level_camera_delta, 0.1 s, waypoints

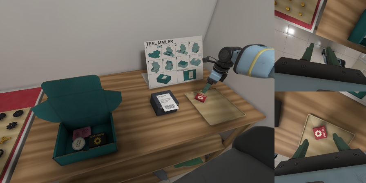R 395 464 555, -11 99 10, 62 -1 78, 78. L -426 427 82, -6 99 14, 91 0 41, 41. Base. Head -24 42. Camera 1361, 0 67 74, 100 0 0

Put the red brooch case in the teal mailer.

R495544501500500500500 L500499500 E501500
